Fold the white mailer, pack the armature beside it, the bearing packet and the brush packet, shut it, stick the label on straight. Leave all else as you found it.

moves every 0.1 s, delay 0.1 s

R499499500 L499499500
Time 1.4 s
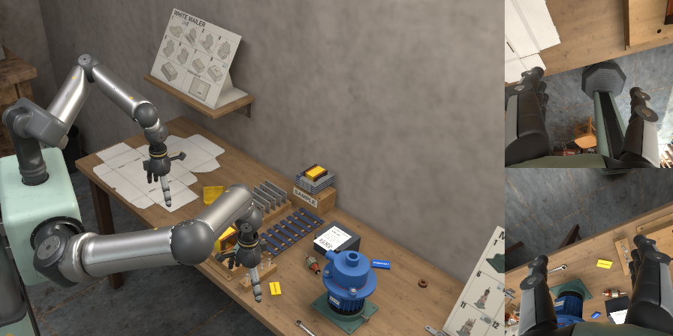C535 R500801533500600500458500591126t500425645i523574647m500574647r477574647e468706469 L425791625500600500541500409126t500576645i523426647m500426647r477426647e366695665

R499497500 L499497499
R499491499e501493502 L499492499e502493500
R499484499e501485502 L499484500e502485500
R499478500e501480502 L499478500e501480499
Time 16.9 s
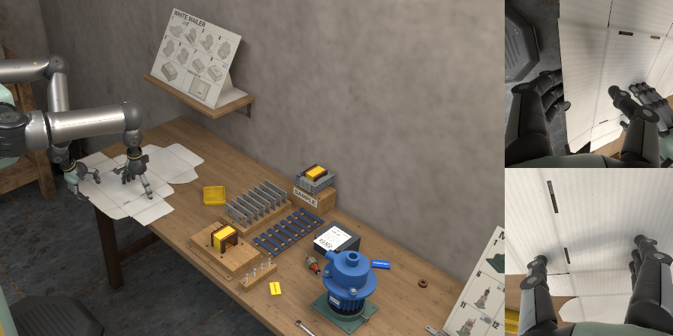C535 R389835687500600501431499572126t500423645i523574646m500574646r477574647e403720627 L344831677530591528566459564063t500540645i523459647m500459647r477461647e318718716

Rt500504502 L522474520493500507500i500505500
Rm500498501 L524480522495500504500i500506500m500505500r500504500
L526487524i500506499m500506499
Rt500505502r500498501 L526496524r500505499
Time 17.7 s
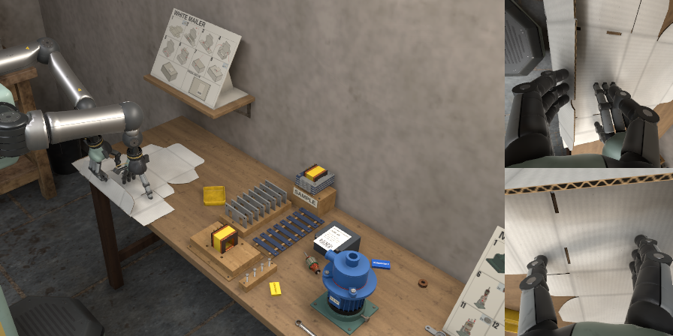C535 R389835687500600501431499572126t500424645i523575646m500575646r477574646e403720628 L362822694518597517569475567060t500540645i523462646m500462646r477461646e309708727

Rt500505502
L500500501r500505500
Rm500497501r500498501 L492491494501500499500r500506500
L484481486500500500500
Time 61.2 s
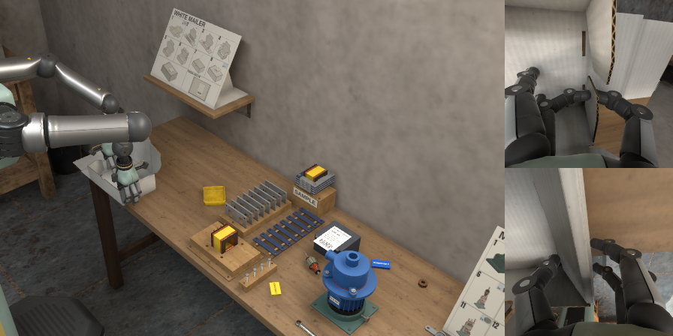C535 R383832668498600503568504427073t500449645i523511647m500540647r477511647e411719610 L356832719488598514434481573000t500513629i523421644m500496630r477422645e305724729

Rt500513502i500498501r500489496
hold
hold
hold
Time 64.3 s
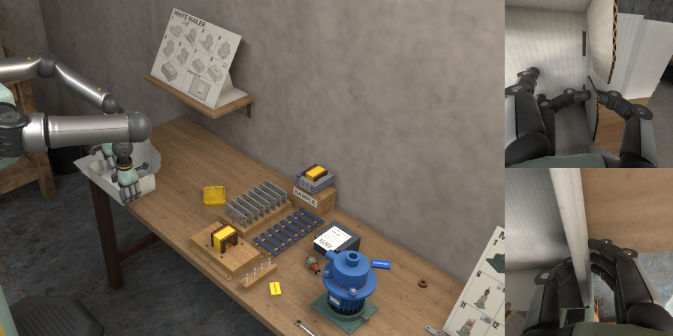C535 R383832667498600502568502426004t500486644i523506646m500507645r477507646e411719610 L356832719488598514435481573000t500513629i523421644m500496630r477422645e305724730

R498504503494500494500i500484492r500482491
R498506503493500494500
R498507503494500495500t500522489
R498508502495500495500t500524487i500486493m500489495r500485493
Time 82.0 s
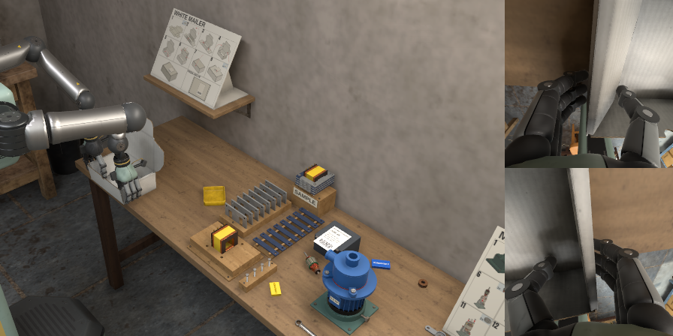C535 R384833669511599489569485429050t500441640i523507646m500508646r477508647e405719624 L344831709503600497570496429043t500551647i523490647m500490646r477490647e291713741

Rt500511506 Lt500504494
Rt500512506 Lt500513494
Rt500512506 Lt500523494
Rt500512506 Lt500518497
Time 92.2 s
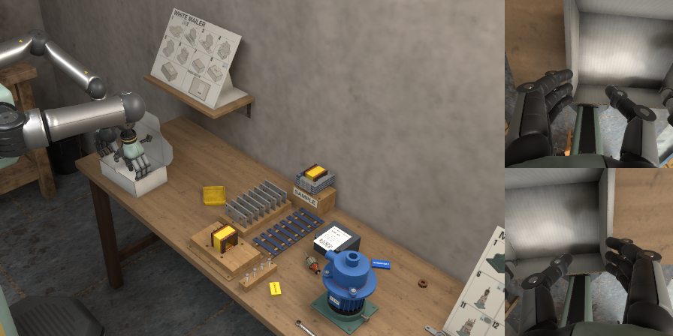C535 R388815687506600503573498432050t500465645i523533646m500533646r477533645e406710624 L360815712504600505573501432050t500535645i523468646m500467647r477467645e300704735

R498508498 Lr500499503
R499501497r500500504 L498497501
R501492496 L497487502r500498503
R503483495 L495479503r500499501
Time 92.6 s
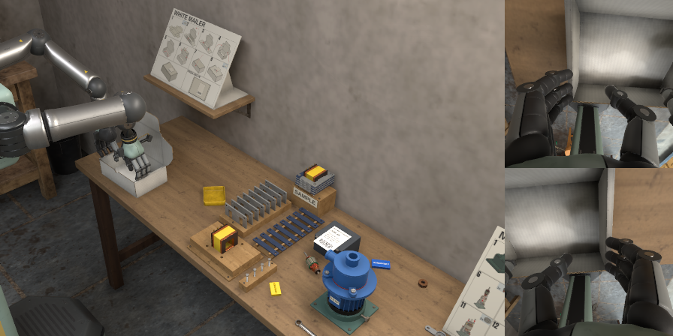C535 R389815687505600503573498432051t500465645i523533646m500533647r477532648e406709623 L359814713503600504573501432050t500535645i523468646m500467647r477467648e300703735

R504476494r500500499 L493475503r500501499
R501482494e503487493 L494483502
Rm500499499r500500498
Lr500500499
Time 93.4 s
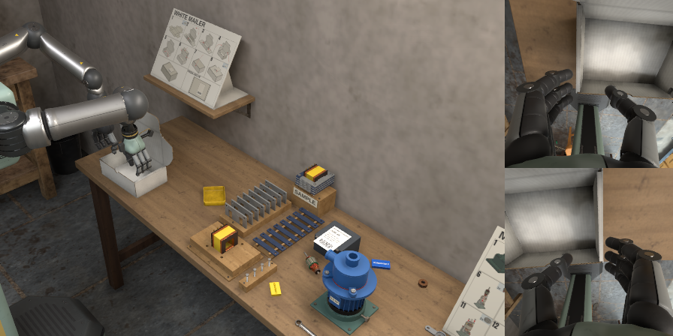C535 R390808685505600505573500432050t500465645i523533646m500532646r477533647e408704619 L358807715505600504573500432050t500535645i523468646m500467647r477467647e295698738

hold
L499499499
hold
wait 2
R501498484501500500500t500498500i500503501m500503501r500503500 L494497512
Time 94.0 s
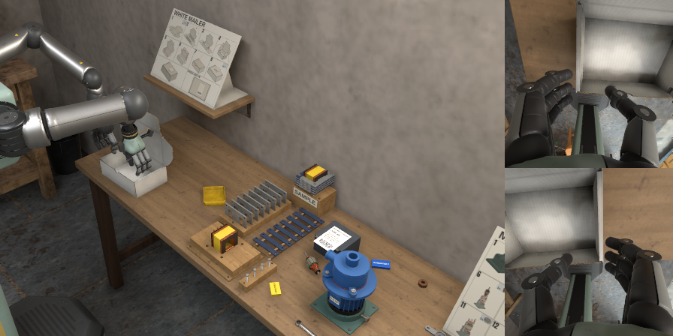C535 R390808685505600505573500432050t500465645i523533646m500532646r477533647e408704619 L358806714505600504573500432050t500535645i523468646m500467647r477467647e295698738

R502496467t500496500i500504501m500505501r500504500 L489494527
R503495455501500500500i500503500m500504500 L485492538
R504495448 L483491545500500499500
R505494445 L481491548
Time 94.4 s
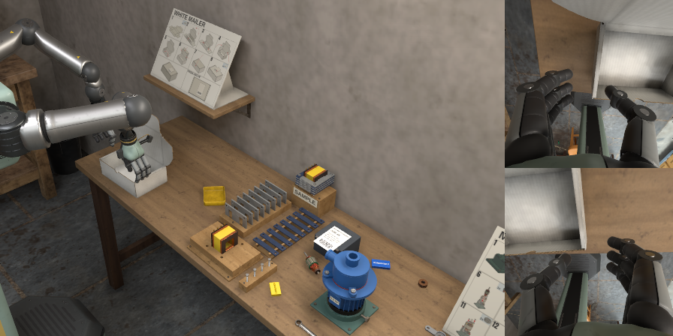C535 R392806670505600507573501432056t500462645i523536647m500536647r477536647e413703607 L353804727505600505573500432050t500535645i523468646m500467647r477467647e289696742

R505494446500499500500i500501500 L480490550
R504495453 L480490550499500500500
R503496463500500501500 L480491549e480494506
R501498479 L480492550e482496505
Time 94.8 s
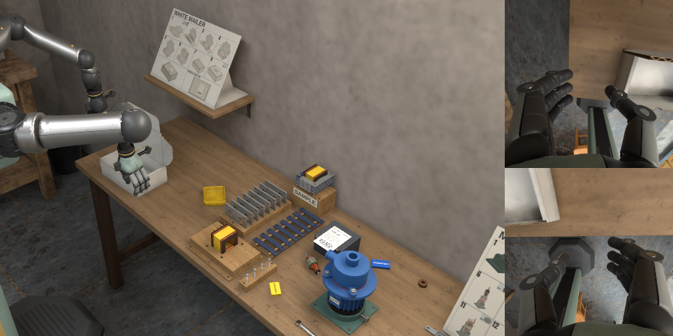C535 R395804649505600507574501433058t500461645i523537647m500537646r477537647e417702584 L344800749505600503573498432050t500535645i523468646m500467647r477467647e275694747

R500499493500500500500 L481492547500500499500e482504506
L483493540e486506505
L486495532e492505503
R499500499 L492496517
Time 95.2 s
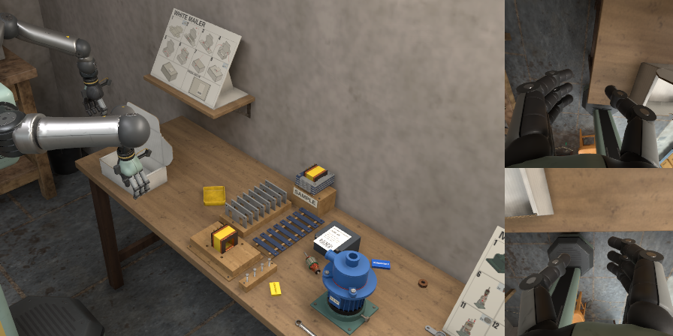C535 R395804646504600508574502433058t500461645i523537647m500537646r477537647e416702578 L337797769506600503573498431050t500535645i523468646m500467647r477467647e267693750

L497498504
hold
hold
hold
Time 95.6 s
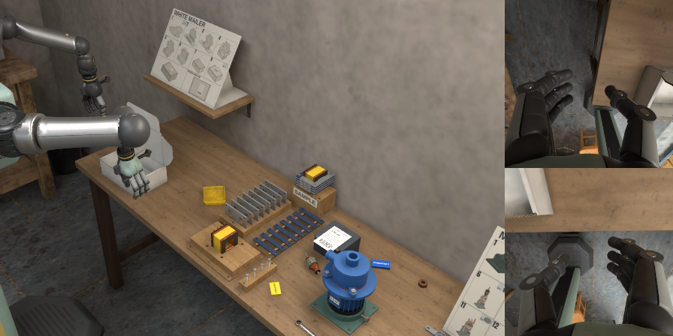C535 R395804646504600508574502432058t500461645i523537647m500537646r477537647e416702578 L336797772506600503573498431050t500535645i523468646m500467647r477467647e265694750

hold
hold
hold
L500500499
hold
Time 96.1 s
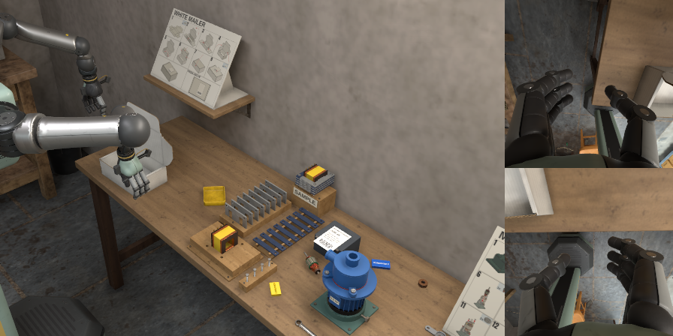C535 R395804646504600507574502432058t500461645i523537647m500537646r477537647e417702578 L336797772506600503573498431050t500535645i523468646m500467647r477467647e265694750

hold
L499499499
B500498501
B500492505
B501484512
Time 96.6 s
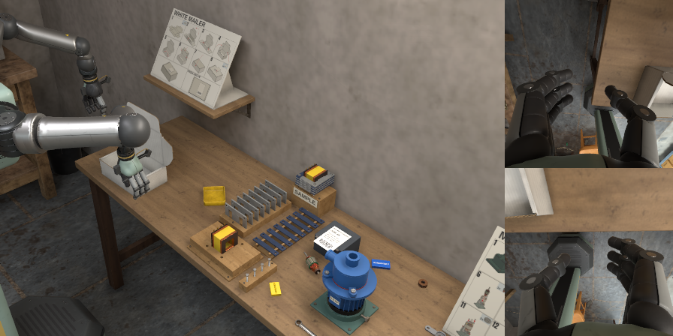C535 R395804646504600507574502433058t500461645i523537647m500537646r477537647e417702578 L336797772506600503573498432050t500535645i523468646m500467647r477467647e265694750

B502476518
B503468523
B504461528
B504454533
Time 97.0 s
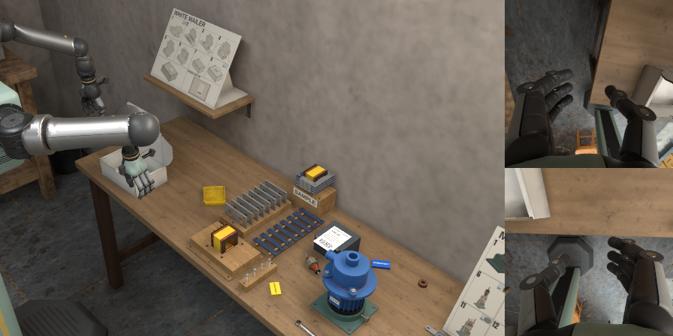C535 R399804646504600508576502436058t500461645i523537647m500537646r477537647e426702578 L335797769506600504576498435050t500535645i523468646m500467647r477467647e266694743

B505448537
B505444541
B506439545
B507435548
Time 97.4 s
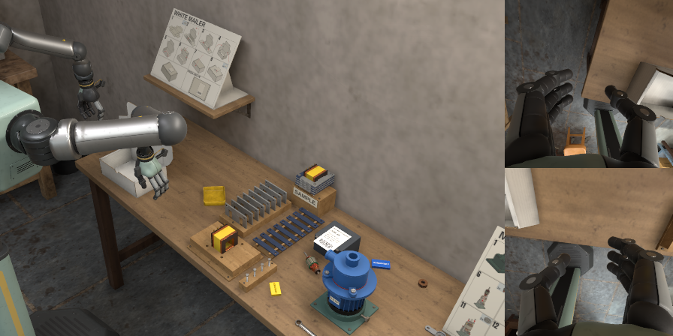C535 R413804645503600508584502445058t500461645i523537647m500537646r477537647e445702581 L334797759506600504583498444050t500535645i523468646m500467647r477467647e269694727

B507433548
B507430550
B508430551
B508431551
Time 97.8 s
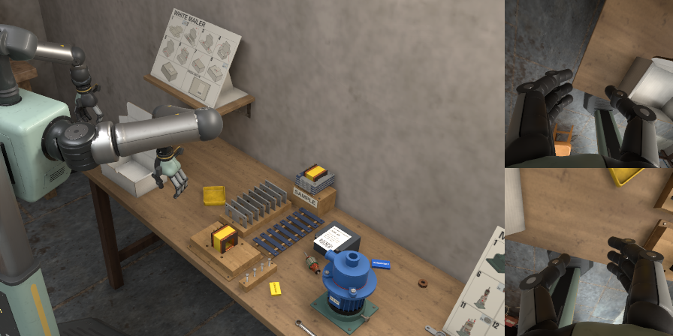C535 R430804646502600508591502458058t500461645i523537647m500537646r477537647e471702589 L335797748505600505590498457050t500535645i523468646m500467647r477467647e275694706

B507433549
B507435547
B507438546
B506441543
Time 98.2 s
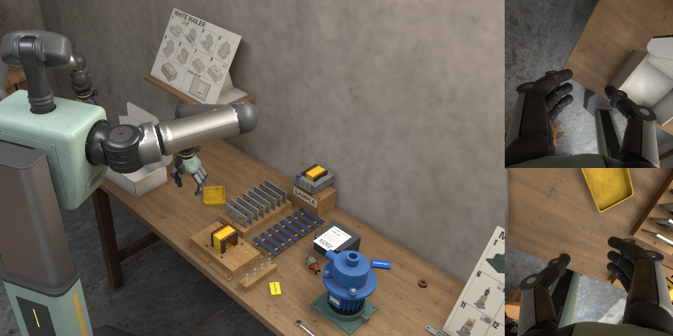C535 R447804651500600509596502473058t500461645i523537647m500537646r477537647e496702600 L338797737504600506596498471050t500535645i523468646m500467647r477467647e284694686

B505447539
B504453534
B504459530
B503466525
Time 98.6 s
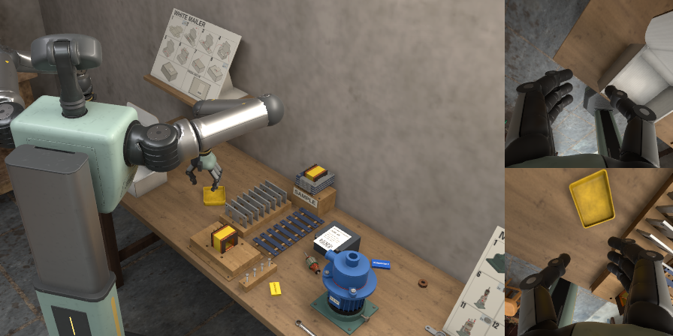C535 R460804656499600509599502484058t500461645i523537647m500537646r477537647e514702612 L341797728503600506599498483050t500535645i523468646m500467647r477467647e293694671

B502475519
B501482513
B501490507
hold
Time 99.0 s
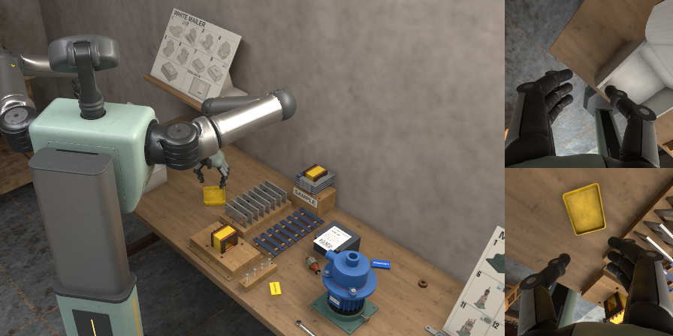C535 R466804660499600509600502491058t500461645i523537647m500537646r477537647e523702619 L342797724503600507599498489050t500535645i523468646m500467647r477467647e299694664

hold
hold
hold
hold
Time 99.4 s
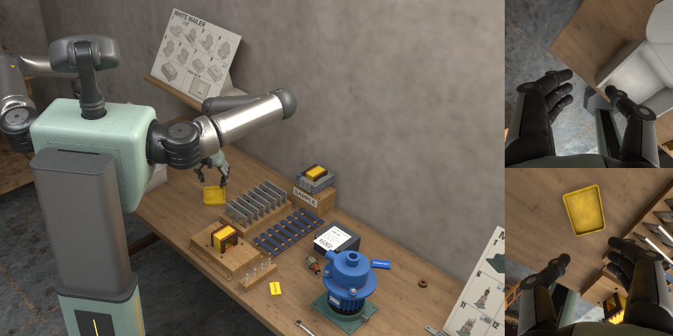C535 R465804660499600509600502491058t500461645i523537647m500537646r477537647e524702619 L342797724503600506599498490050t500535645i523468646m500467647r477467647e299694664

hold
R508497498498509500500
R516495495495518501500
R524494488495525502500
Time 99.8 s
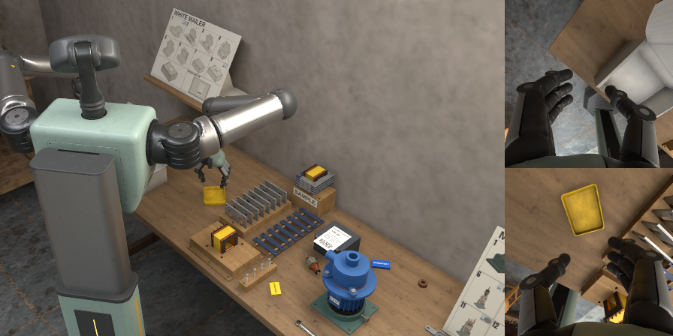C535 R467804660500600507599502486058t500461645i523537647m500537646r477537647e524702618 L342797724503600507599498490050t500535645i523468646m500467647r477467647e299694664

R531494480496530502500
R536495471498533503500
R539496464500534503500
R541498461501535502500
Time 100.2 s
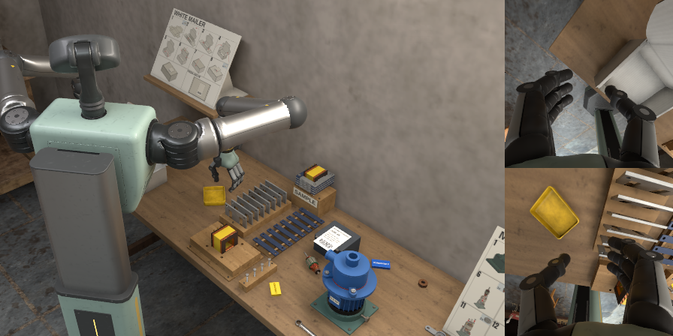C535 R480801652497600502583503445058t500461645i523537647m500537646r477537647e532703604 L342797724503600506599498490050t500535645i523468646m500467647r477467647e299694664

R541499460500535502500
R540500461499534503500
R539500462500534503500
R540501461499535503500
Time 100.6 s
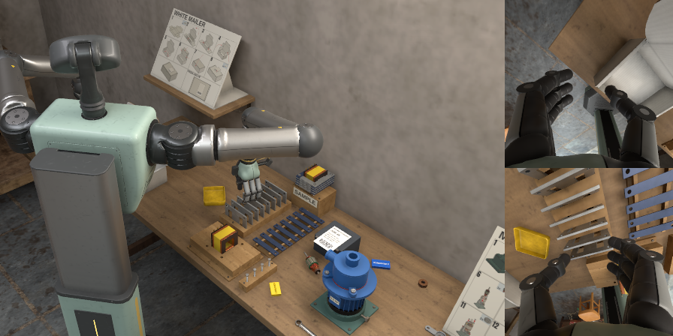C535 R499801635494600505543507410058t500461645i523537647m500537646r477537647e540708573 L342797724503600507599498490050t500535645i523468646m500467647r477467647e299694664

R539502461499535504500
R537503461499534504500
R537504459499535503500e485498451
R533506458499534503500e484488457
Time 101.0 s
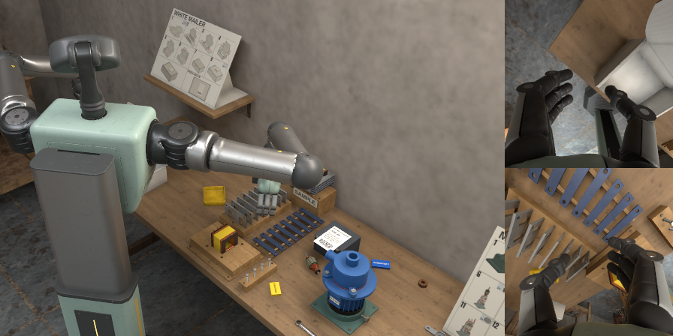C535 R517802619491599507491506401058t500461645i523537647m500537646r477537647e536714544 L342797724503600506599498490050t500535645i523468646m500467647r477467647e299694664

R529508457499534502500e483486461
R525513455499534501500e481493463
R522518453499534501500
R519523455499533502500
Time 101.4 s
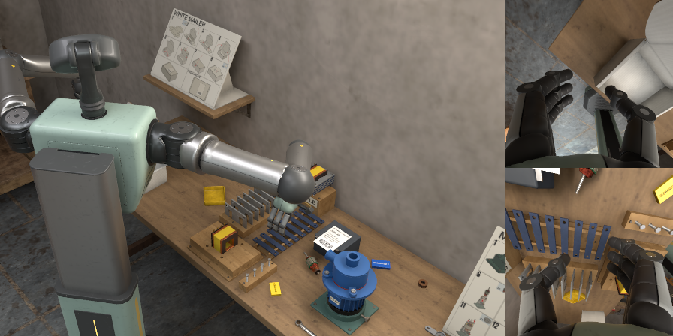C535 R531807600492599510441503419058t500461645i523537647m500537646r477537647e528709524 L342797724503600506599498490050t500535645i523468646m500467647r477467647e300694664

R518526457500531502500e482503476
R515525463500526501500e485507481
R511522470500521501500e488508486 Le500502500
R506512483500512500500
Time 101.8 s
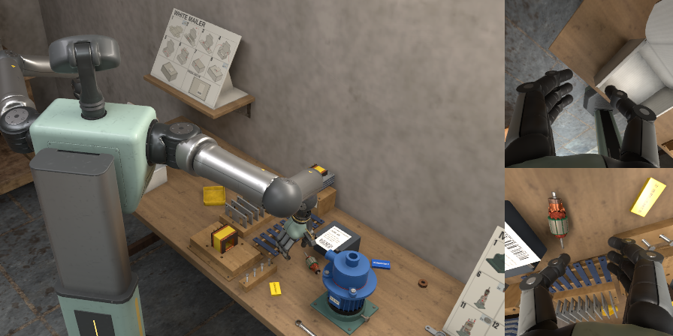C535 R540818582494599513411500454058t500461645i523537647m500537646r477537647e519710513 L342797724503600507599498490050t500535645i523468646m500467647r477467647e300694664

R501503494500504500500
hold
hold
hold
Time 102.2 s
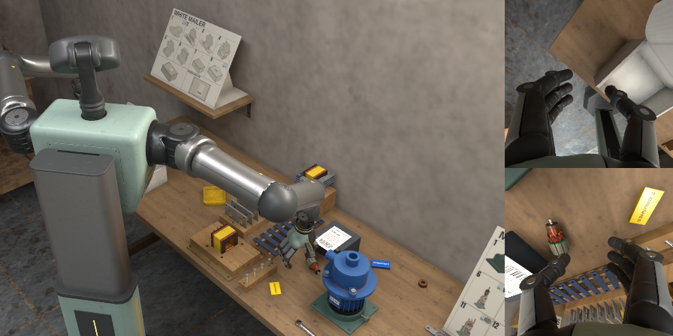C535 R541821578494599514407499464058t500461645i523537647m500537646r477537647e518711511 L342797724503600507599498490050t500535645i523468646m500467647r477467647e300694664

hold
hold
R499498500
hold
hold
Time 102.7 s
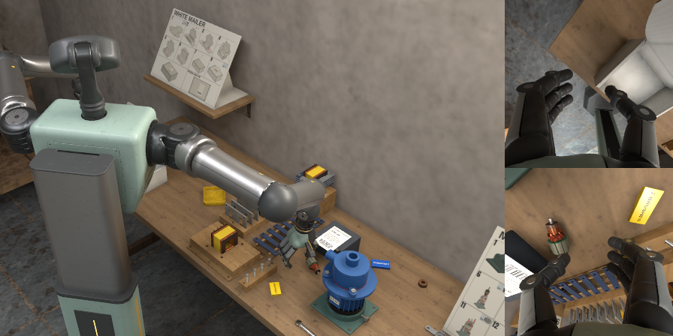C535 R541821578494599514407500464058t500461645i523537647m500537646r477537647e518711511 L342797724503600507599498490050t500535645i523468646m500467647r477467647e300694664

hold
Rt500482500
Rt500493502
Rt500494502
Rt500497502
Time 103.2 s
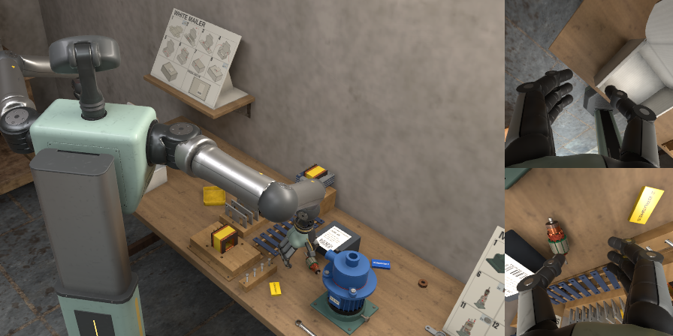C535 R541821578494599514407500464067t500453646i523537647m500537646r477537647e518711511 L342797724503600507599498490050t500535645i523468646m500467647r477467647e300694664

Rt500496502
Rt500494502
Rt500493501
Rt500492501
Rt500492500
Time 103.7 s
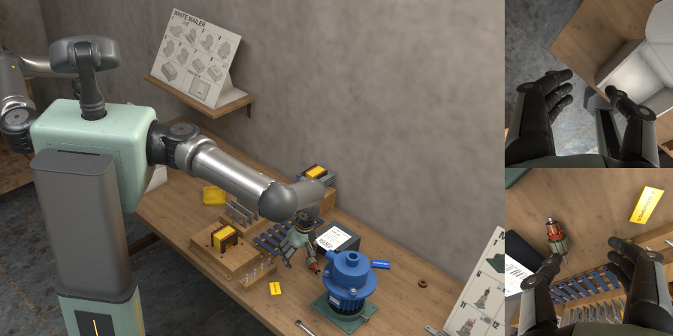C535 R541821578494599514407500464073t500446649i523537647m500537646r477537647e518711511 L342797724503600507599498490050t500535645i523468646m500467647r477467647e300694664

Rt500491500
Rt500491499
Rt500491498
R499501500t500490498
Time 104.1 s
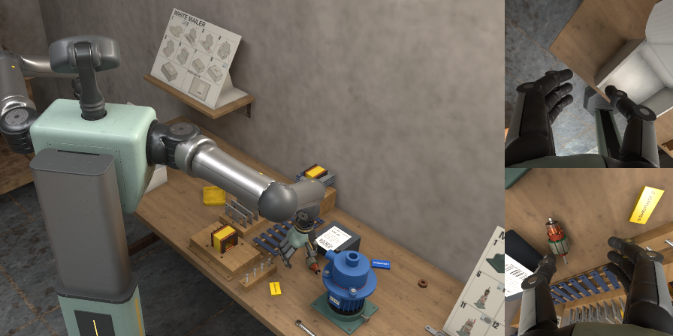C535 R541821578494599514407500464083t500436648i523537647m500537646r477537647e518711511 L342797724503600507599498490050t500535645i523468646m500467647r477467647e300694664

R502507501t500491498
R505515503t500492498
R506519503500499500500t500493497
R507519503
